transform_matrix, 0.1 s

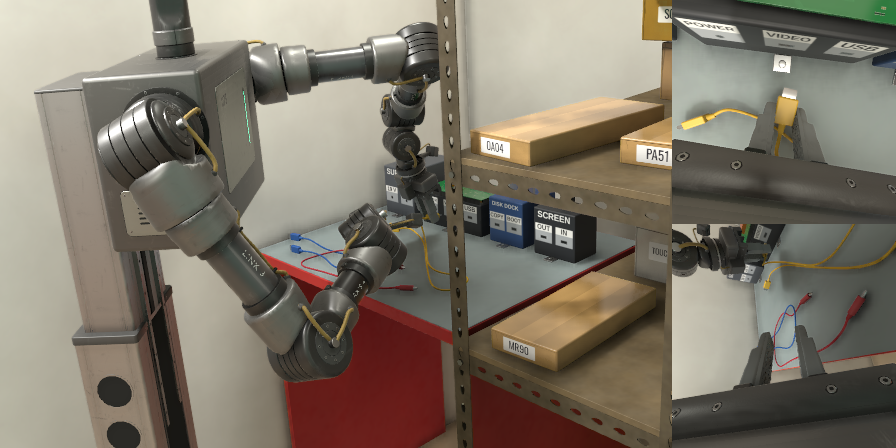R 341 238 129, 7 91 -42, 44 -40 -80, 26. L 440 571 57, 27 20 -94, 61 -79 1, 20. Base. Camera 449 -1301 698, -12 94 -32, 99 10 -9
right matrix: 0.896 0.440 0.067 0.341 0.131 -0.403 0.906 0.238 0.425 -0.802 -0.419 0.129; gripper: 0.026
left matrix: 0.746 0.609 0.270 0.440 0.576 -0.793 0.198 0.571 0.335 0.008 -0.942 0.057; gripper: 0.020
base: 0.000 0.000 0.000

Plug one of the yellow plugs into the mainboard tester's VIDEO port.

right matrix: 0.876 0.472 0.094 0.342 0.133 -0.424 0.896 0.239 0.463 -0.773 -0.435 0.129
left matrix: 0.675 0.695 0.248 0.448 0.652 -0.719 0.238 0.585 0.344 0.001 -0.939 0.048; gripper: 0.000
